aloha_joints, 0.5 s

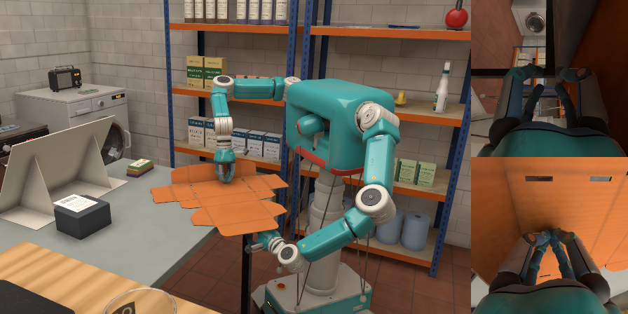R joints 90 37 -92 95 94 -61 34, 454 -57 816, 1 18 -98, 76 64 13, 0, tips 0 -5 123, 7 0 124, 0 6 124, -6 0 123. L joints 35 49 -64 66 -4 64 -85, 452 198 746, 14 -99 1, 70 10 71, 30, tips 0 22 123, 22 0 123, 0 -22 123, -22 0 123. Torso joints 376. Base. Camera 976 1266 1424, -37 -87 -34, -92 39 2
[0.607, 0.854, -1.110, 1.159, -0.066, 1.111, -1.478, 0.24, 0.000, 0.022, 0.123, 0.022, 0.000, 0.123, 0.000, -0.022, 0.123, -0.022, 0.000, 0.123, 1.579, 0.646, -1.606, 1.663, 1.637, -1.059, 0.594, 0.00, 0.000, -0.005, 0.123, 0.007, 0.000, 0.124, 0.000, 0.006, 0.124, -0.006, 0.000, 0.123, 0.376, 0.000, 0.000, 0.000]

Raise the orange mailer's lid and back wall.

[0.656, 0.962, -1.102, 1.489, -0.036, 0.859, -1.389, 0.10, 0.000, 0.012, 0.119, 0.008, 0.000, 0.118, 0.000, -0.009, 0.118, -0.008, 0.000, 0.118, 1.560, 0.636, -1.615, 1.650, 1.630, -1.046, 0.586, 0.00, 0.000, 0.006, 0.118, -0.009, 0.000, 0.114, 0.000, -0.009, 0.115, 0.009, 0.000, 0.115, 0.375, 0.000, 0.000, 0.000]
